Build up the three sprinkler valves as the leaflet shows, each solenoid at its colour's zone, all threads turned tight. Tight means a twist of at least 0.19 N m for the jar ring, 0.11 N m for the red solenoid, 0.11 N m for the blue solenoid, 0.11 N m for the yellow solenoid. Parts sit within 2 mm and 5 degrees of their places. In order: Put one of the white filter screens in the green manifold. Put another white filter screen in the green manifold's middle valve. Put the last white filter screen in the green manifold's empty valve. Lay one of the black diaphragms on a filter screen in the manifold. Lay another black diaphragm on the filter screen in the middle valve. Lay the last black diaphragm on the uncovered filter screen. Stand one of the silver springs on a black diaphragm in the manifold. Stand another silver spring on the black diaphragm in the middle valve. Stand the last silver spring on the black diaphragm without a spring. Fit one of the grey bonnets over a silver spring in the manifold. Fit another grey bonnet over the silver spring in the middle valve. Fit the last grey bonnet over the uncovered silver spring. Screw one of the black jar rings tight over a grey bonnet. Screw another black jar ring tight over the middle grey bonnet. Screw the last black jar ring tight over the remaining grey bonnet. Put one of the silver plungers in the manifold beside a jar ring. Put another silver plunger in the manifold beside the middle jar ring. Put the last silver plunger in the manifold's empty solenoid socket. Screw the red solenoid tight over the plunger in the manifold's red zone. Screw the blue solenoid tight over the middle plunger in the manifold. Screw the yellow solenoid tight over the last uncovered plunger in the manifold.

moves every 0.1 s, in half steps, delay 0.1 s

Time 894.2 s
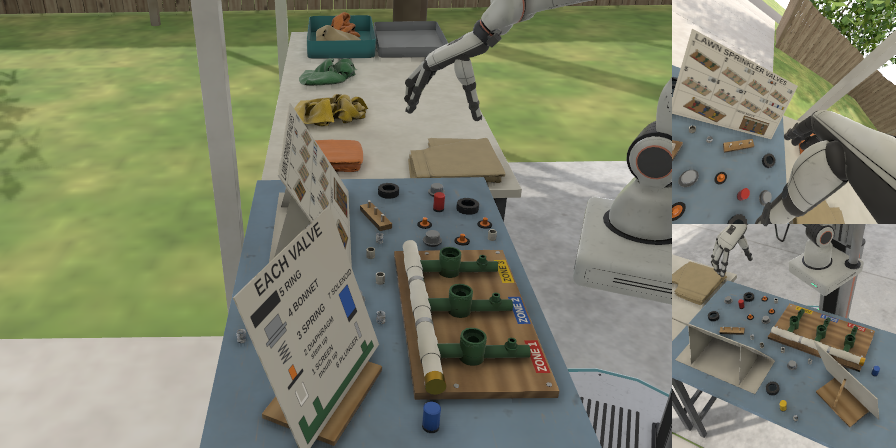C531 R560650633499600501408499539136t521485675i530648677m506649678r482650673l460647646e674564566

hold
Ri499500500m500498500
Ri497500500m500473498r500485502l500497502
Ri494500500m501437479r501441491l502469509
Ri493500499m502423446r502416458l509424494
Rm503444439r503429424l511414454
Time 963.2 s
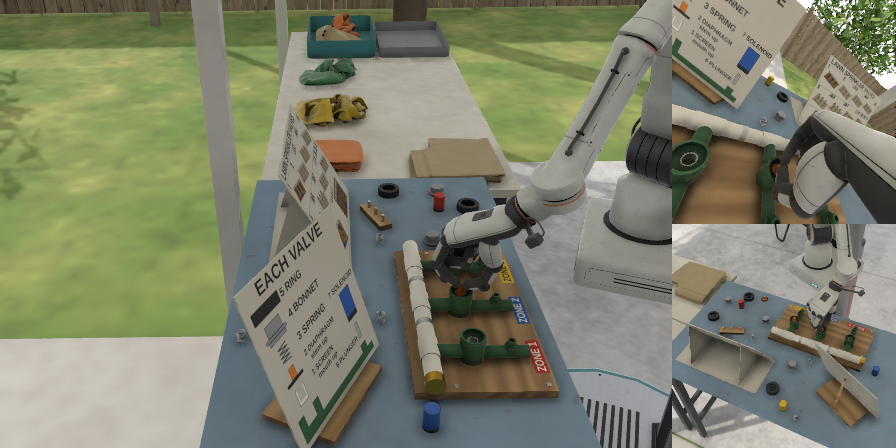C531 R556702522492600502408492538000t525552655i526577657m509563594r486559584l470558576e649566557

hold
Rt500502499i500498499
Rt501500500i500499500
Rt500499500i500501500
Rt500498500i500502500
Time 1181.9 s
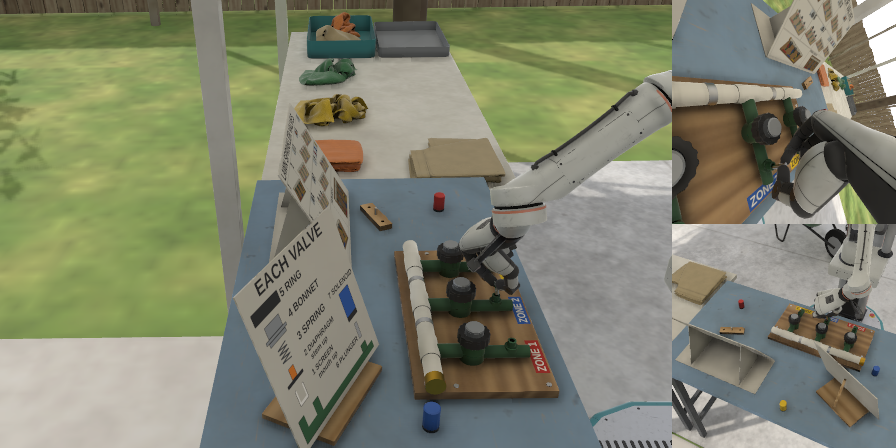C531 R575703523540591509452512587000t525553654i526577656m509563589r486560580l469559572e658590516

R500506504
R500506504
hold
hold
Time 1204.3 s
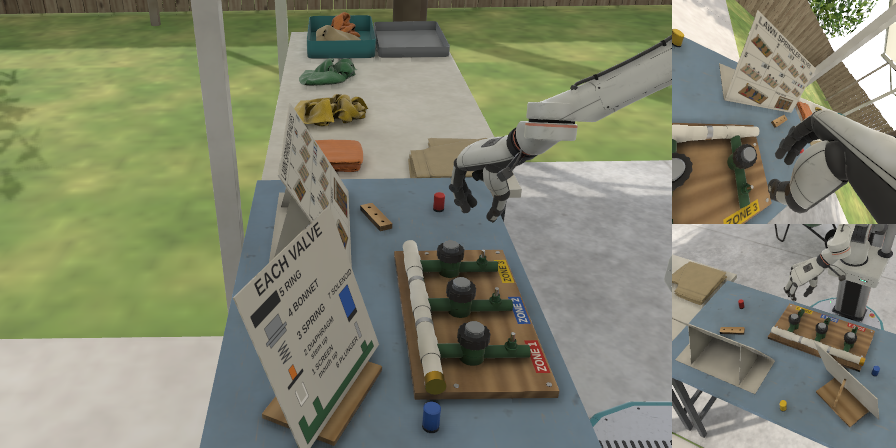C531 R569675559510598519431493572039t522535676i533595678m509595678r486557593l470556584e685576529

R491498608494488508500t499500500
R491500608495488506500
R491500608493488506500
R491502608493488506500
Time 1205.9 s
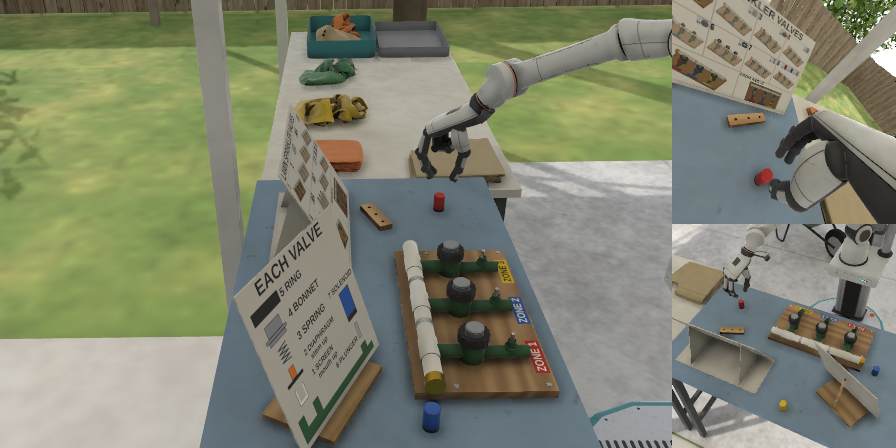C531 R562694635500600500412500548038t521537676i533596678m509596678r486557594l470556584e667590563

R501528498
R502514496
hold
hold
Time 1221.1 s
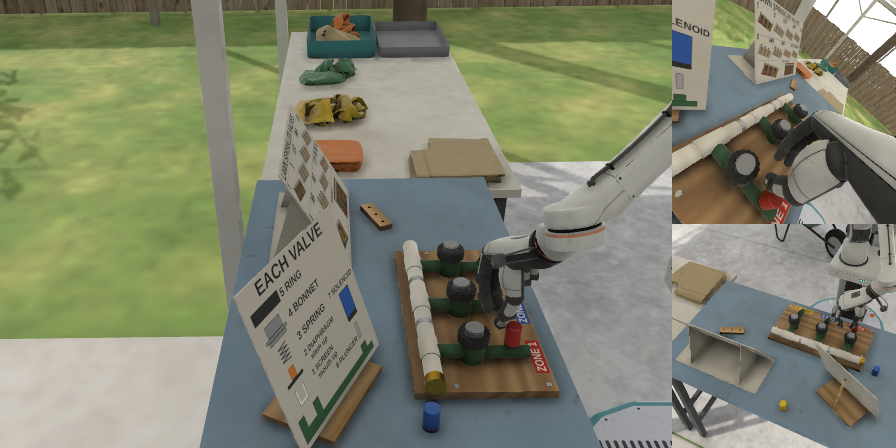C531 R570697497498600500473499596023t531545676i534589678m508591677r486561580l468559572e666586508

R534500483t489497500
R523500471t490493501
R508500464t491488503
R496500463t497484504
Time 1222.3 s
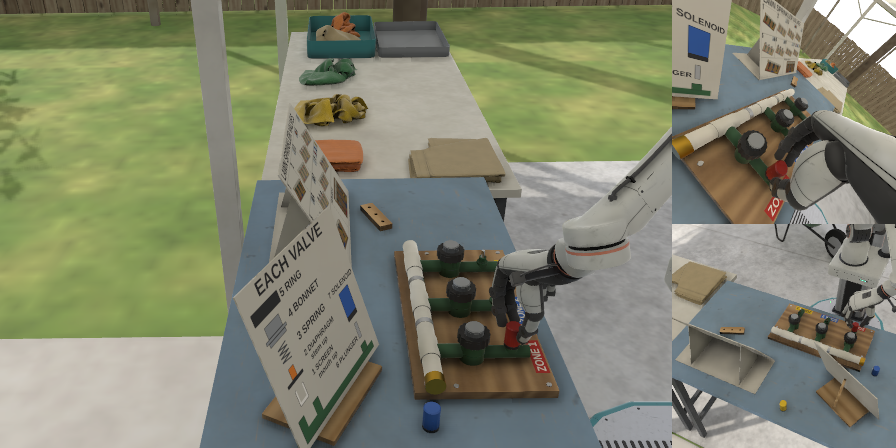C531 R574697485499600500472499596029t521540676i534591678m508591677r486560582l469557577e667587504

Rt501504500i500496500m500496500r500498511l501498508
R501498503500502500500
Rt500504500i500496500
R504498502500504500500t500500501i500501500m500502500
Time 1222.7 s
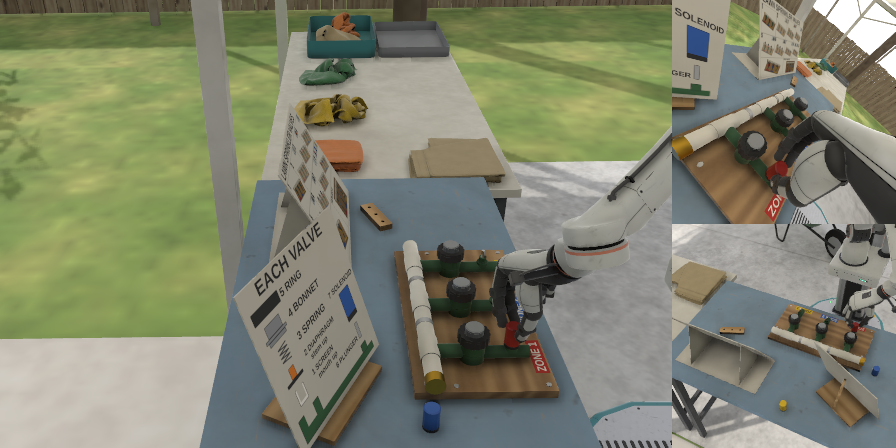C531 R574697486499600500473499596023t521544676i534588678m508588678r486557593l470555584e667587504

R504498502500512500500t501508498i499497499m500497499r500500499l501501499
R501500503500526500500t502517495i498492498m500492497r500500496l501501496
R501500503499546502500t502521493i498489497m500489496
R500500504499570502500t503517494i499491497m500492497r500500496l501501496
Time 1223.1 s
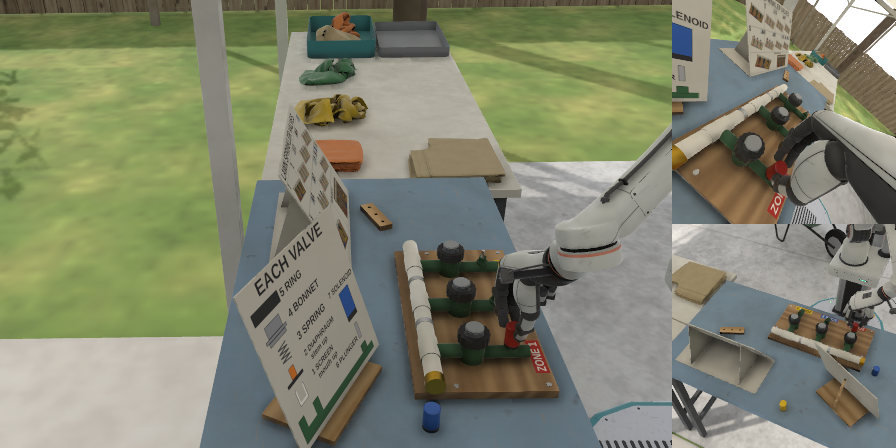C531 R574697486498600501487499599020t520546676i533587678m509588677r486558591l470556582e665589503

R500500504498588499500t505519494i499490497m500491497r500500496l501501496
R501498503499596497500t506522493i498490497m499490496r500500496
R501498503499584497500t508522493i498491497r500501496l500501497
R501498503498562499500m499489495r499501496l500501497
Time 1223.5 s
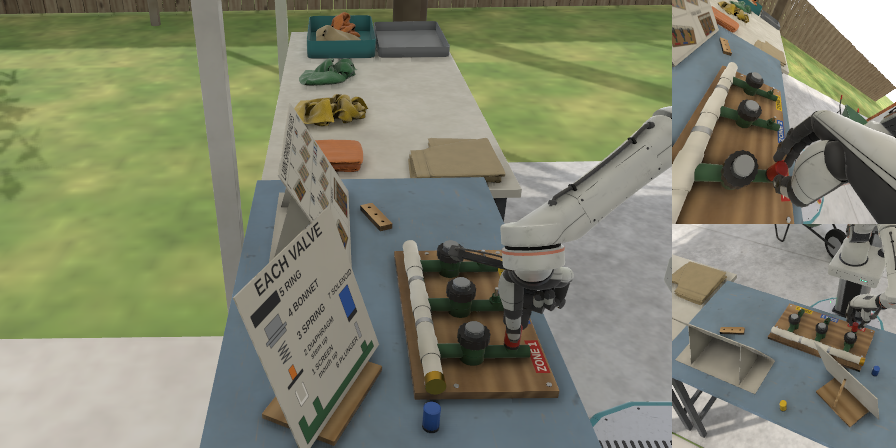C531 R573697486498600502550500587019t516547675i534585677m509588678r486558586l470557578e652600500

R504498502498536499500t512522493r499501496l500501497
R504498502498516499500
Rt514521493r500501497l500501497
hold
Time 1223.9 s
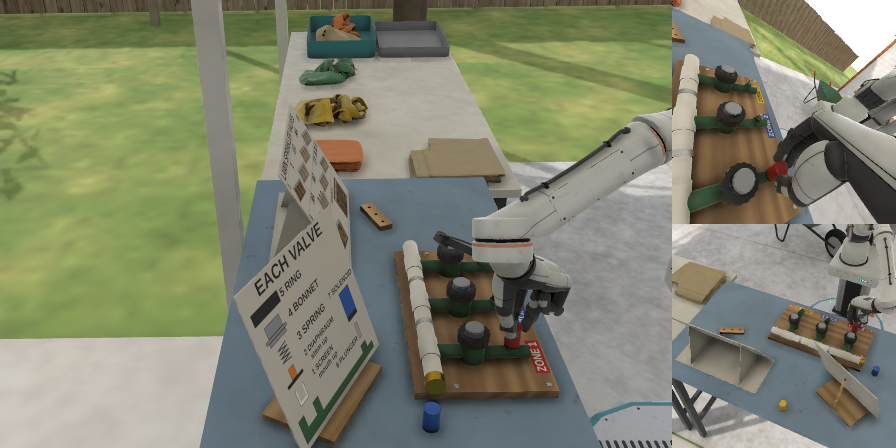C531 R574697486499600501568500573018t514548675i535585677m508587677r486558582l469558574e645605500

hold
Rt508511498i498495499m500495498l500500501
Rt499500500i500499500m500500501r500500501
Rt500499500i500501500m500501500
Rt500499500i500501500m500502500
Rt501499500i500502500m500502500
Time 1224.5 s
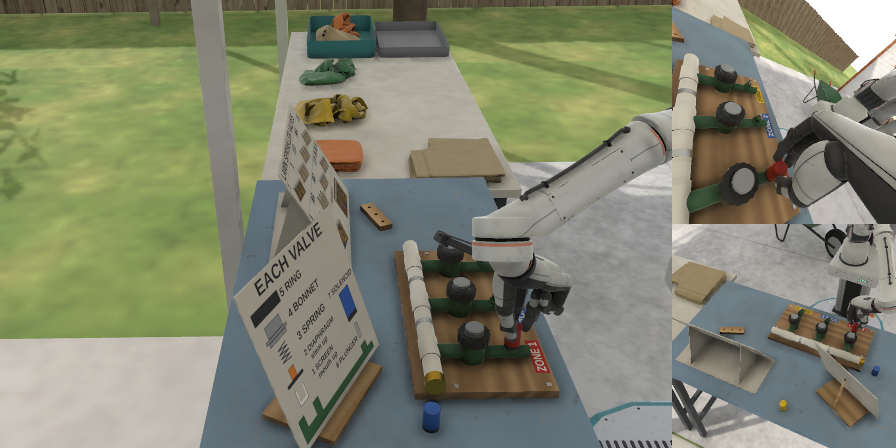C531 R574697486499600501568500573022t514545675i535587678m508589677r486559581l469559574e645605500

Rt501498500i500503500m500503500
Rt501496500i500504500
R501498503t500497500
Rt502498500i499502500m500501500r500499503l501498503
Rt504498501i499501500m500501500r500499505l500499504
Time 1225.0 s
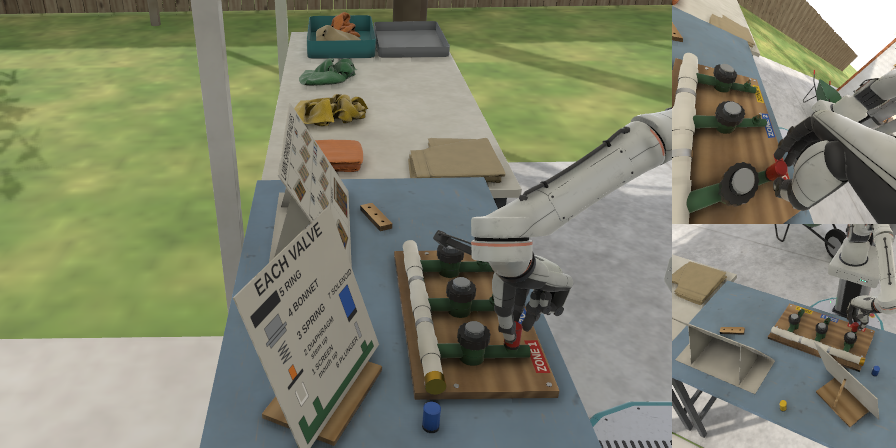C531 R574697486499600501568500573029t514542675i535591678m509592678r486559581l469559574e645605500

Rt505498501i499501500m500501500l501497507
Rt504498501m500501500r500499503
Rt503499500i500501500r500500503l500500504
Rr500500503l500500503
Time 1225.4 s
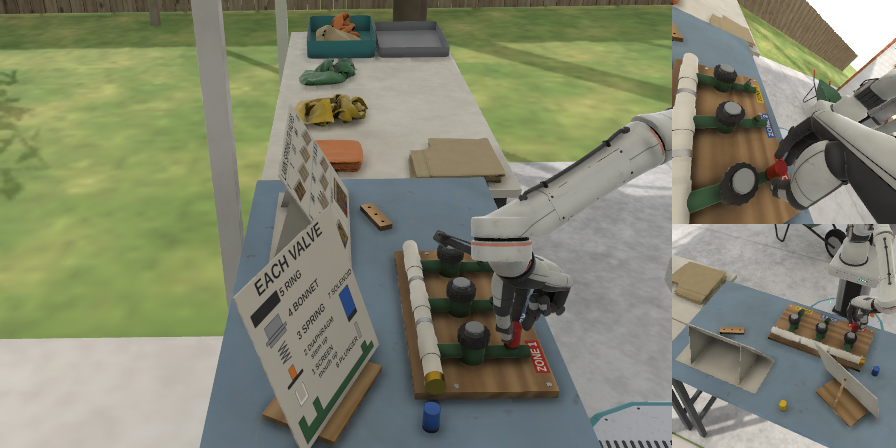C531 R574697486499600501568500573032t520540676i534593678m509593678r486557587l469556581e645605500

Rt501500500r500500503
R501490503t501497500i500503500m500503500r500500503l501500502
R501476503r500500503l501500502
R502460501r500500503
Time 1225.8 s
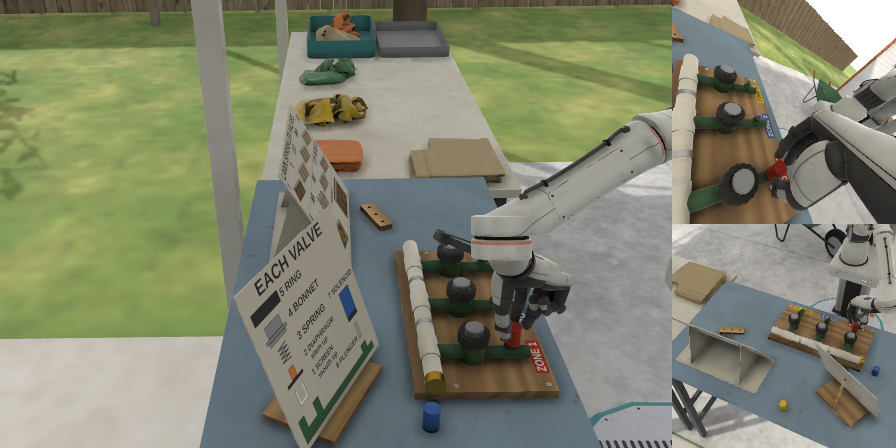C531 R573696486499600501568500573035t521538676i534594678m509595678r486558591l469556584e645605501

R501452498500496500500
R493454492500488500500
R482464483500476500500
R472478471500462500500
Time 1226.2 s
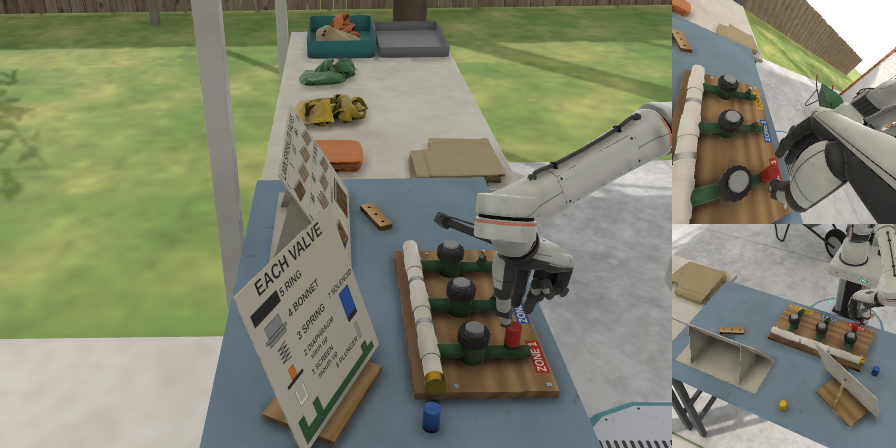C531 R572686485499600500563500577038t521537676i534596678m509596678r486557593l470556585e647604501

R461490462500450500500
R454498456501442503500
R452502455501438503500
R451502453499436502500
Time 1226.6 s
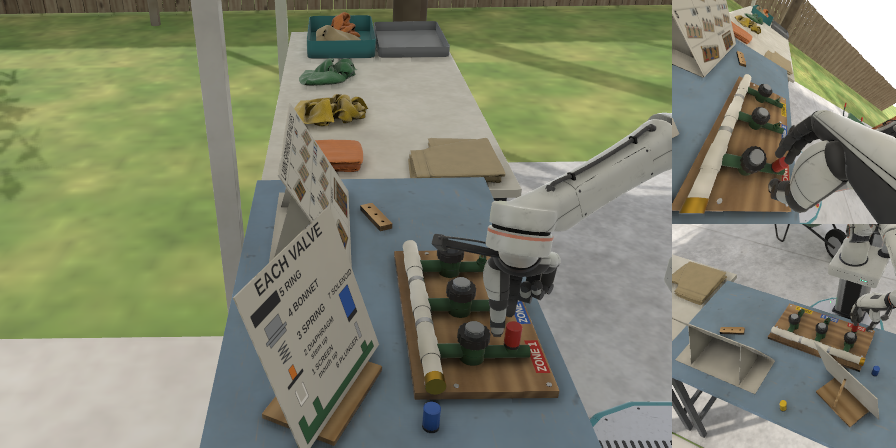C531 R563685476499600501530499596038t522537676i534596678m509596678r486557593l470556585e647607495

R451502453499438502500
R451502453498438504500
R451502453498438504500
R451504450498436504500
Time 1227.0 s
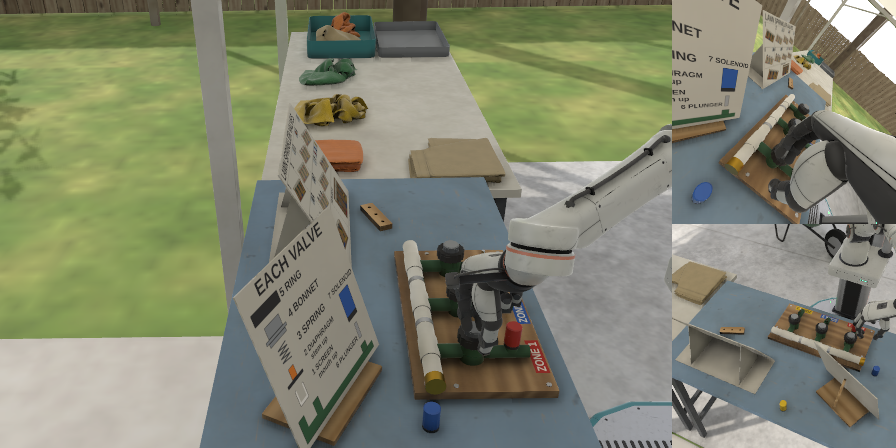C531 R552686466500600501483499599038t522537676i534596678m509596678r486557593l470556585e648609491

R450504452497438505500
R451506453496438505500
R453508454496440503500
R458516458496444503500
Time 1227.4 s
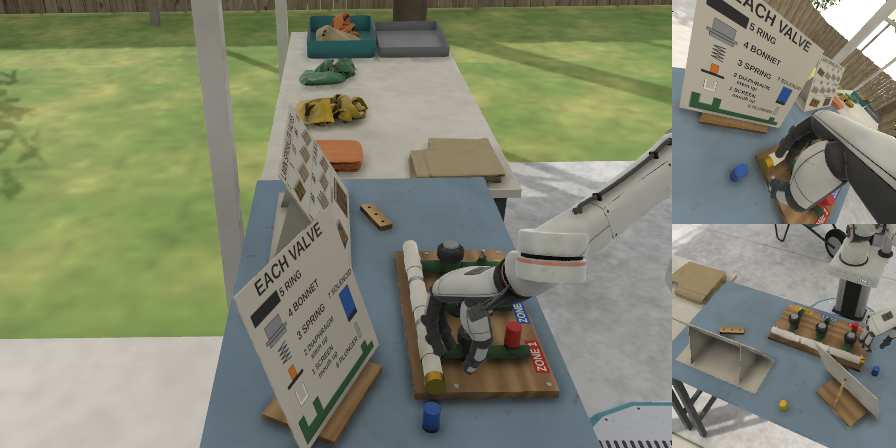C531 R541687456500600501441499581038t522537676i534596678m509596678r486557593l470556585e649608490

R463528465496452505500
R473538476496466505500
R484546486496480503500
R493544492496490503500
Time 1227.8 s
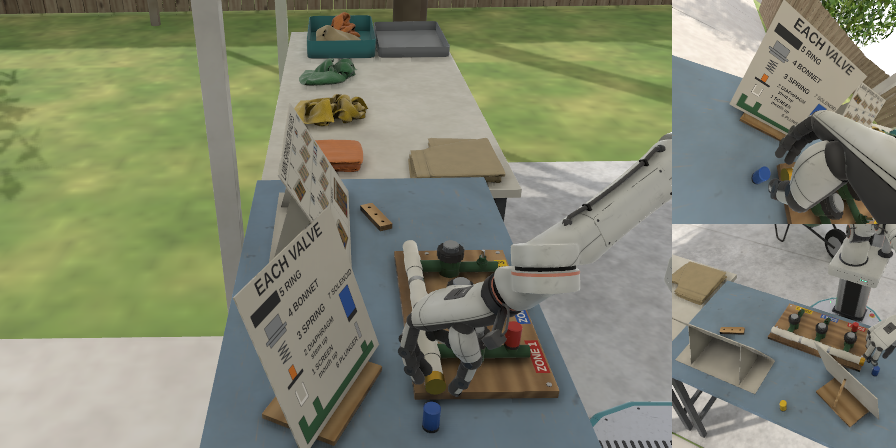C531 R534694449500600501419500559038t522537676i534596678m509596678r486557593l470556585e648609490

R498534499498496504500
R502518501
R504508502
hold
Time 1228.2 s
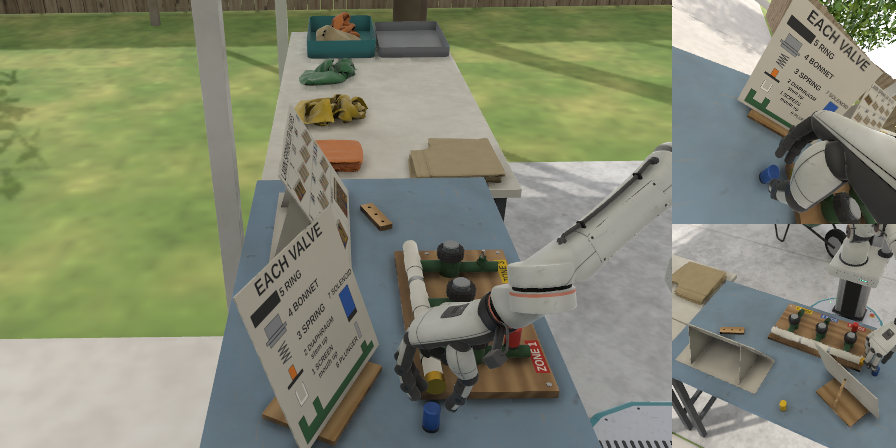C531 R533701448499600500417499556038t522537676i534596678m509596678r486557593l470556585e647611489

hold
R501508503
R501520503
R501526503
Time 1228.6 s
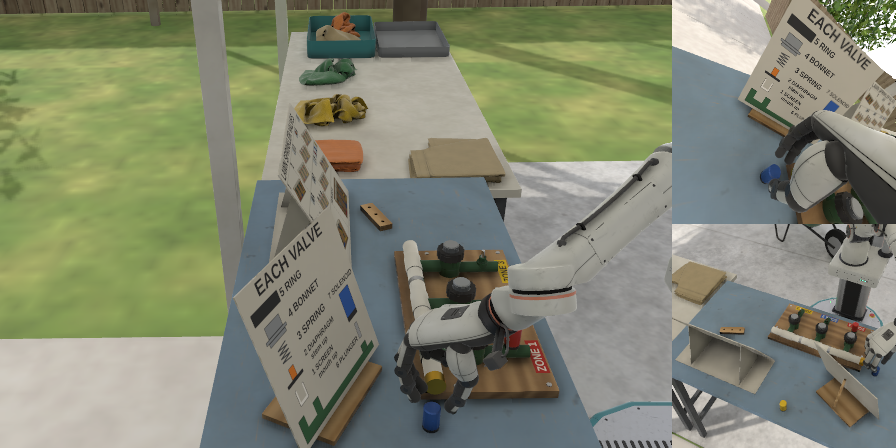C531 R533703448499600500417499556038t522537676i534596678m509596678r486557593l470556585e647611489

R502522501
R502516501
R502512501
hold
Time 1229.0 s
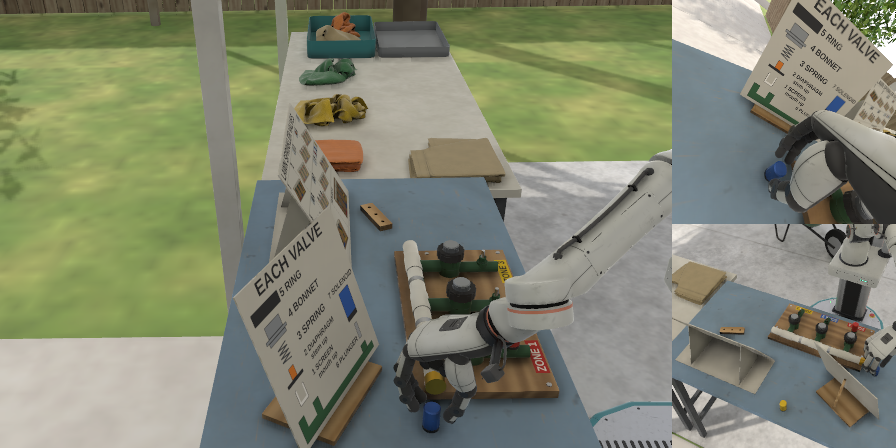C531 R533708448499600500417499556038t522537676i534596678m509596678r486557593l470556585e646612489

R503500504
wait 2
Rt500502500i500498500m500498500
Rt500504500i500496500m500496500
Rt500504500m500496500
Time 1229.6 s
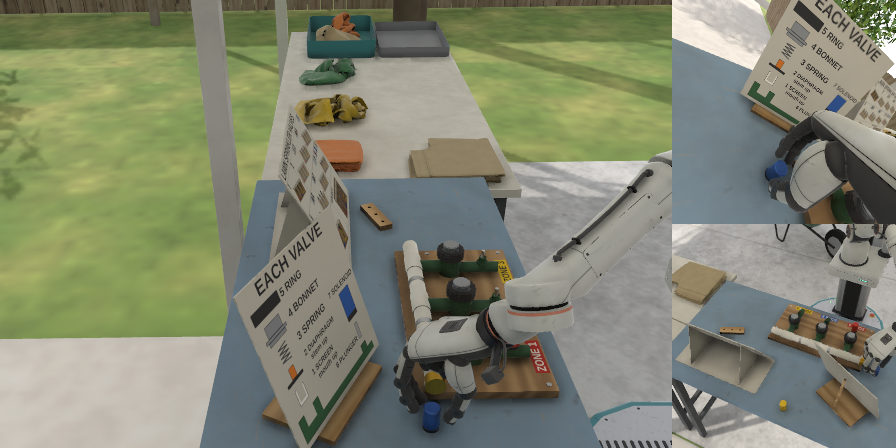C531 R533708448499600500417499556038t522537676i534596678m509596678r486557593l470556585e646613489

Rt500504500i500496500m500496500
Rt500503500i500496500m500496500
Rt500503500i500496500m500496500
Rt500503500i500496500m500496500
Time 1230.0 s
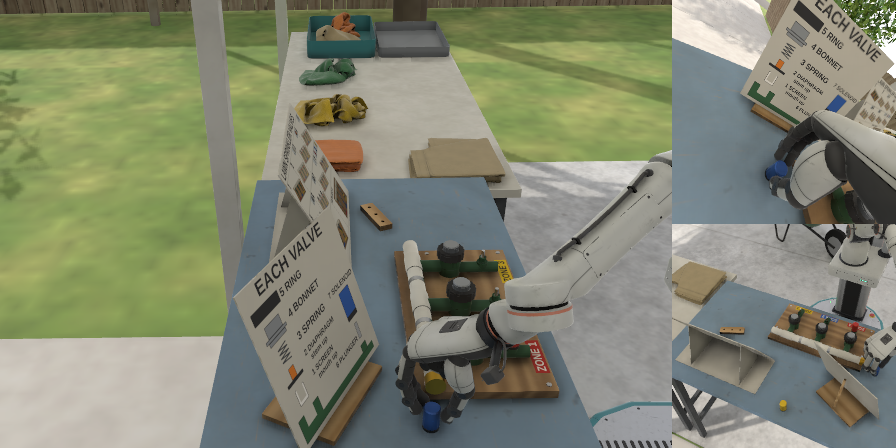C531 R533708448499600500417499556027t522542676i534590678m509590678r486557593l470556585e646613489

Rt499503500i500496500m500496500
Rt499499500i500495500m500495500
Rt500503499i499499499m500499499l500500499
Rt501509498i499498499m500498498r500500496l500500496
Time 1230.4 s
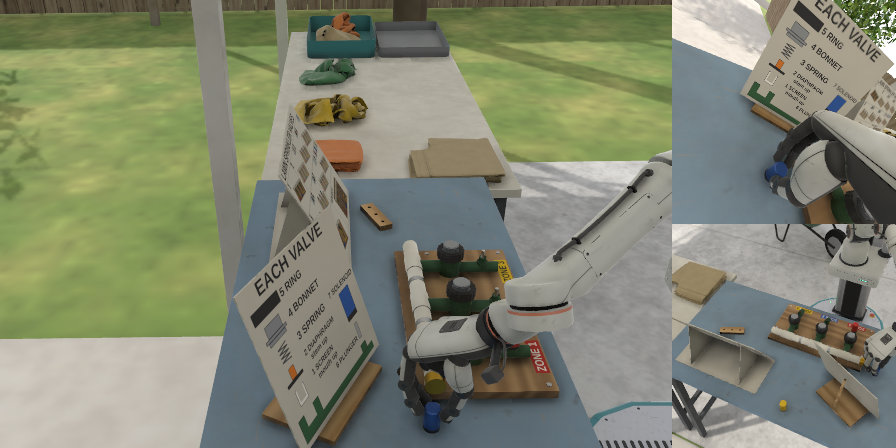C531 R533708448499600500417499556023t521542677i534586678m509586678r486557593l470556585e646613489

Rt502514497i499497499m500497498l501500496
Rt501512497i499496499r500500496l501501496
Rt501511497i499494498m500494498r499500496l501501496
Ri499493498r499500496
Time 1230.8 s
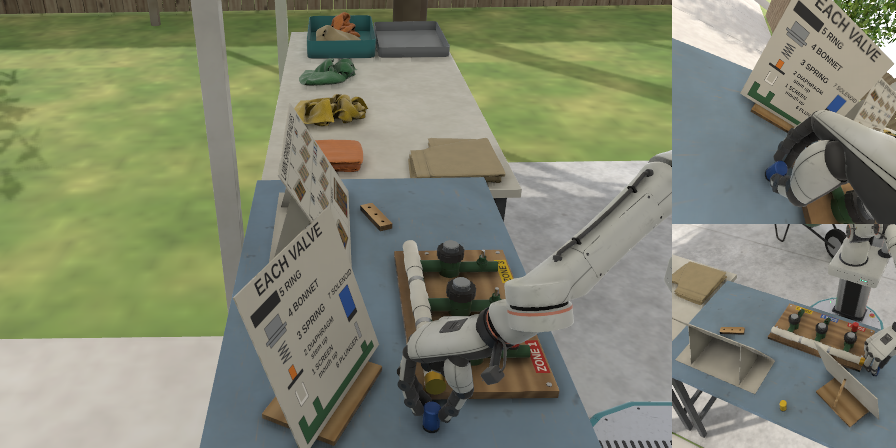C531 R533708448499600500417499556021t522545676i534587678m509587678r486557589l470556580e646613489

Rr500501496l500501497
Rr500501496l500501497
R502494501
R502480501r500501496l500501497
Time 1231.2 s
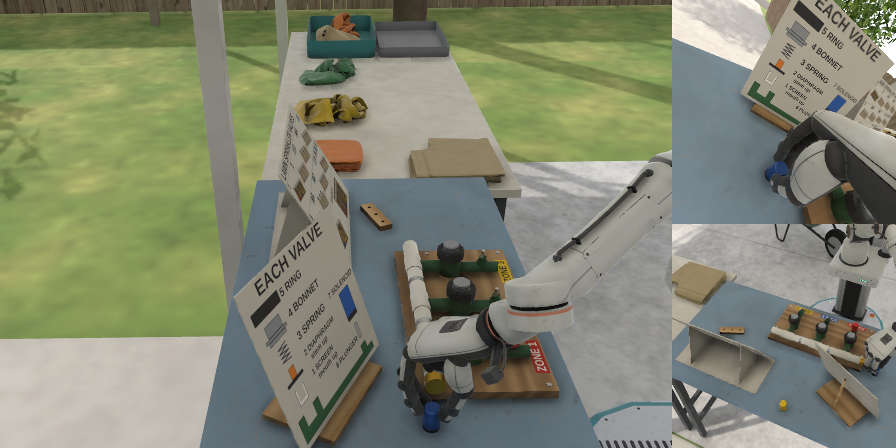C531 R533708448499600500417499556020t522545676i534587678m509587678r486558584l469558576e646613489

R503462504
R505436509498498499500
R508418515t501511497r499502498l500501498
R517412530498494499500
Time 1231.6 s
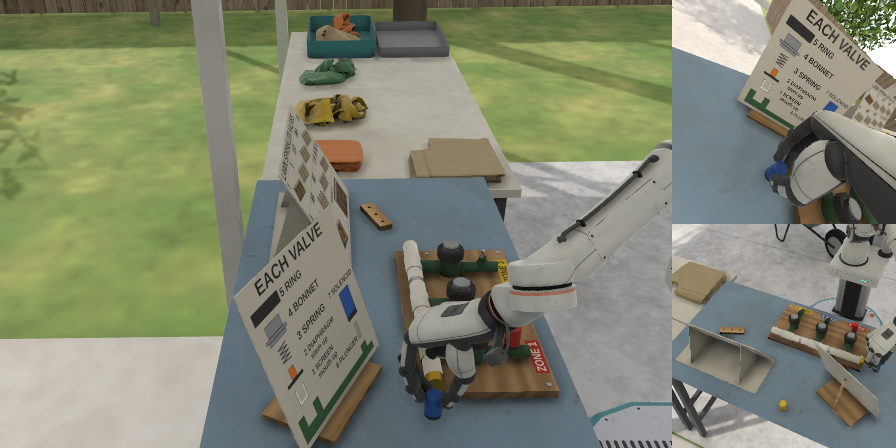C531 R533699449499600499417499555020t522545676i534586678m509587678r486559581l469559573e648610490

R526418548499490497500
R537434572497486496500
R546450590498484495500
R552464600498482495500
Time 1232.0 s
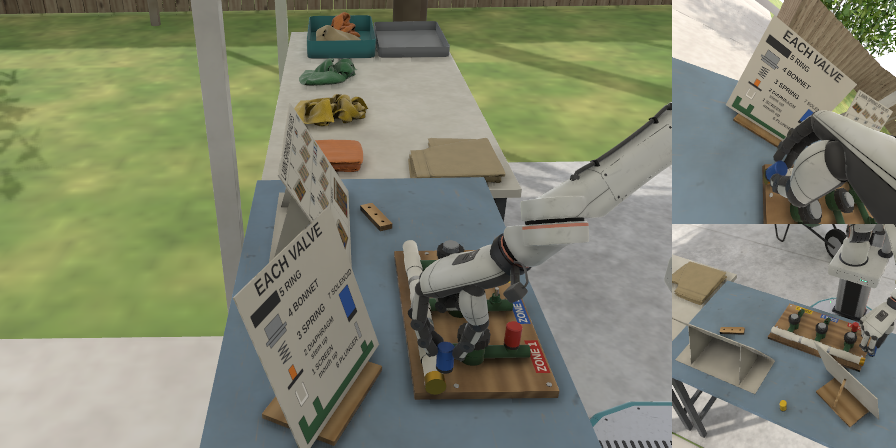C531 R540683461500600498412501548020t522545676i534586678m509587678r486560579l469560572e656596499

R553472603496482494500
R553480603497482492500
R553484603499482493500
R553484603499480493500
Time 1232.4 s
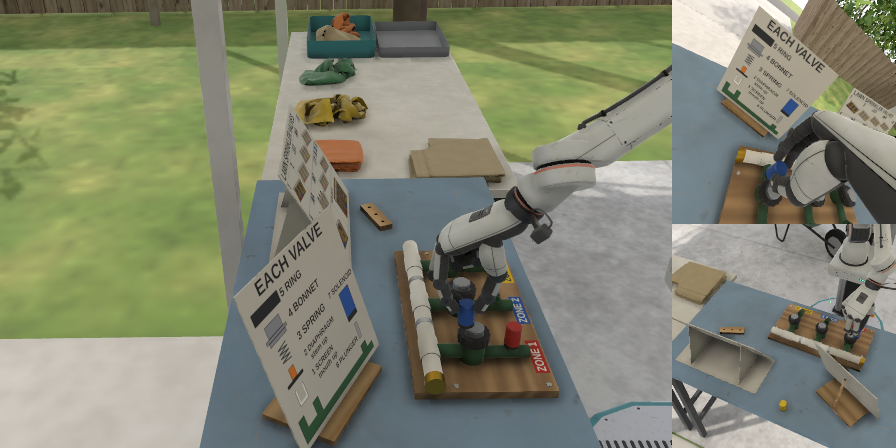C531 R551678482505600497407506535020t522545676i534586678m509587678r486560579l469560572e671583514

R554484605499480493500
R553488603499482493500
R552492600499482493500
R546500590501484494500
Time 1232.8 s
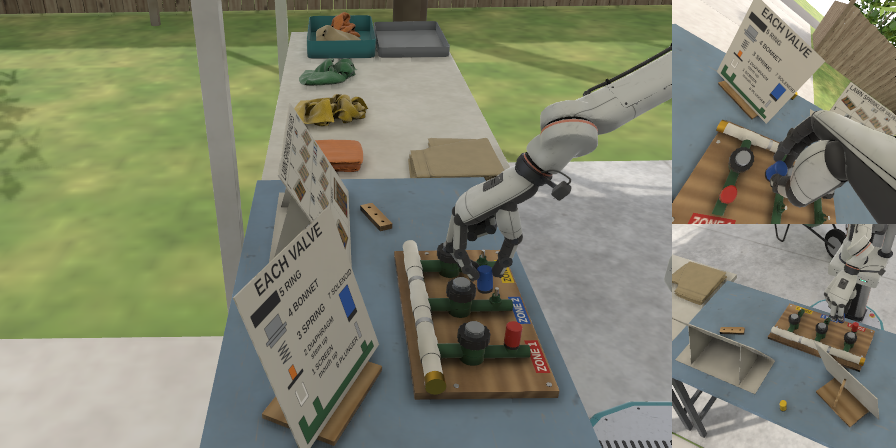C531 R563676504510599497403510521020t522545676i534586678m509587678r486560579l469560572e684576524

R540512579501486494500
R532532559500490496500
R522548542502492496500
R513558524
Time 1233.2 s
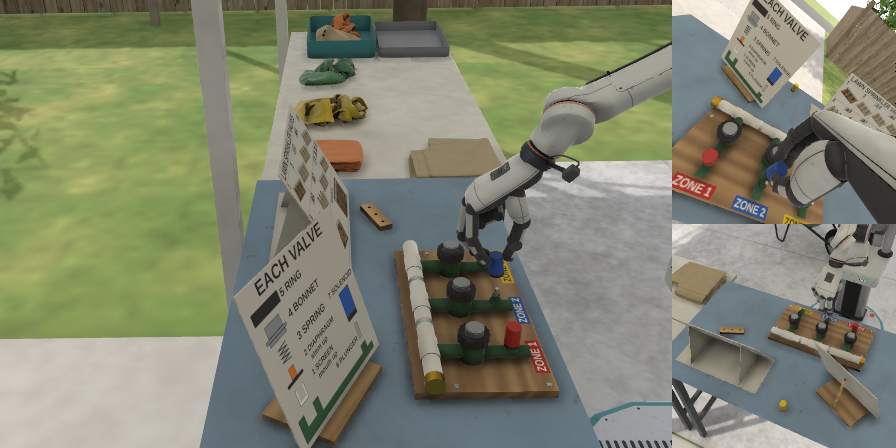C531 R571681520513599498401513511020t522545676i534586678m509587678r486560579l469560572e692574528

R506554511
R503540504500500500500
R503526499
R503512499
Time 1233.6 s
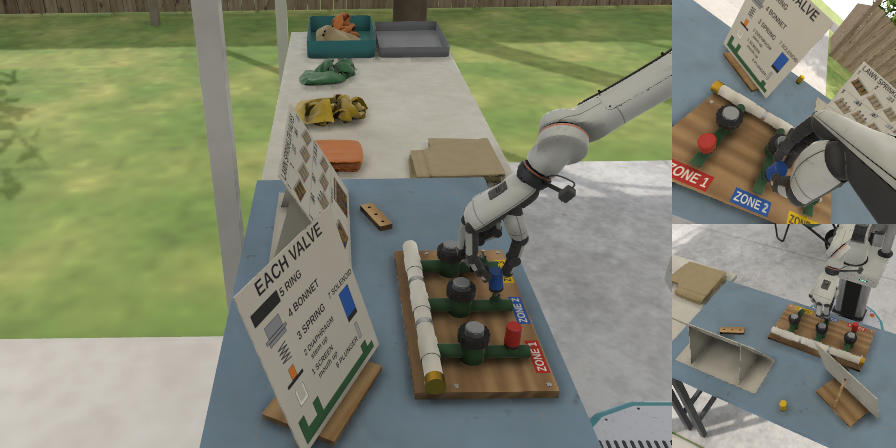C531 R572692522514599498402514510020t522545676i534586678m509587678r486560579l469560572e688575529

R502502501
hold
hold
R502500501
R502504501
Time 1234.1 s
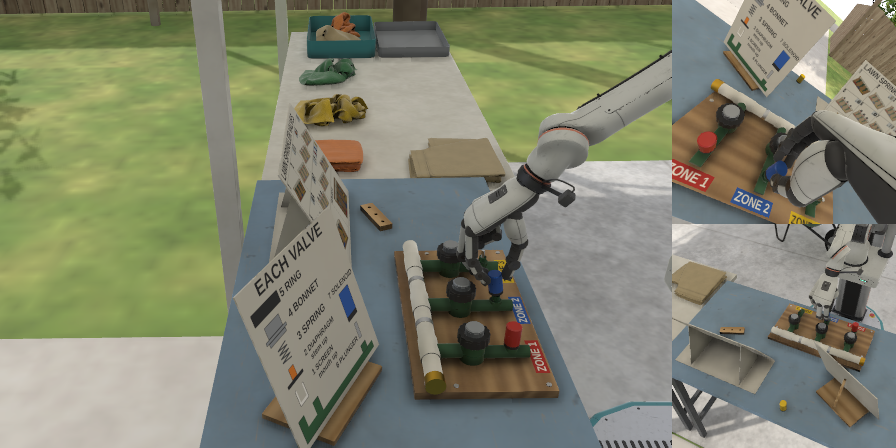C531 R572693522514599498401514510020t522545676i534586678m509587678r486560579l469560572e687575529

R503506499
R504504500
R506504501500500504500
R509504500500500509500
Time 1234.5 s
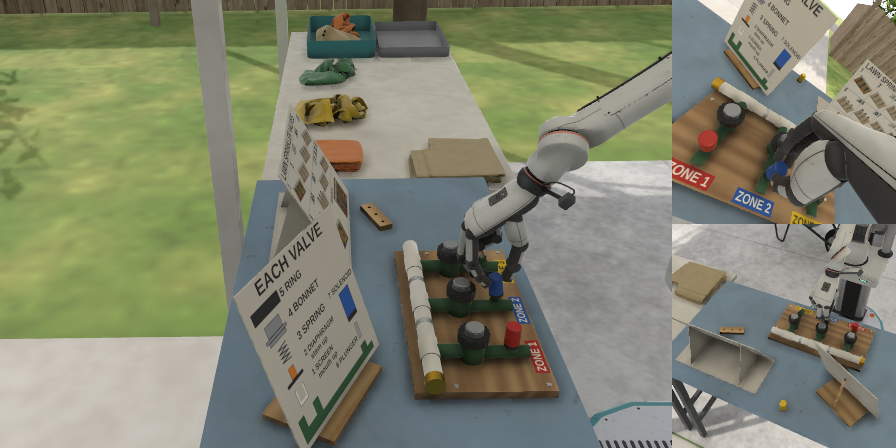C531 R572694522514599499401514510020t522545676i534586678m509587678r486560579l469560572e686576529

R511502501501500512500
R511502501502500514500
R510502502501500516500
R509502500501500516500
